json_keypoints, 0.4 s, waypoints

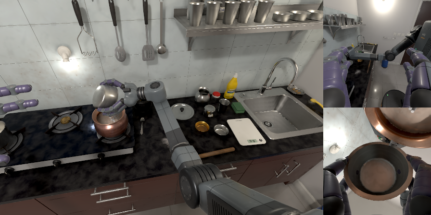R 791 149 345, 25 95 -20, -87 12 -49, 129, tips 22 -73 175, 22 76 175, -22 68 176, -22 -63 176. L 423 252 585, 9 -99 -11, -99 -10 4, 151, tips 22 88 176, 22 -88 176, -22 -88 176, -22 88 176. Camera 133 -16 826, 74 -13 -66, -18 -98 0
{"right": {"points": [761.3, 35.5, 369.0, 855.8, 139.9, 380.9, 726.6, 158.4, 308.3], "thumb": [22.2, -72.8, 175.1], "index": [22.1, 75.7, 175.1], "middle": [-22.1, 67.8, 175.8], "ring": [-22.1, -63.1, 176.0]}, "left": {"points": [411.5, 370.5, 597.8, 337.6, 243.4, 587.7, 507.9, 260.2, 581.5], "thumb": [22.1, 87.6, 175.9], "index": [22.1, -87.7, 175.8], "middle": [-22.1, -87.7, 175.8], "ring": [-22.1, 87.7, 175.8]}}

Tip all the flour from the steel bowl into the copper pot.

{"right": {"points": [757.6, 25.1, 348.1, 853.1, 122.4, 367.2, 734.8, 155.8, 311.8], "thumb": [22.2, -44.2, 176.9], "index": [22.1, 35.1, 178.4], "middle": [-22.1, 22.8, 171.8], "ring": [-22.1, -21.4, 171.2]}, "left": {"points": [411.0, 371.0, 597.8, 337.1, 243.8, 587.9, 507.5, 260.7, 581.7]}}
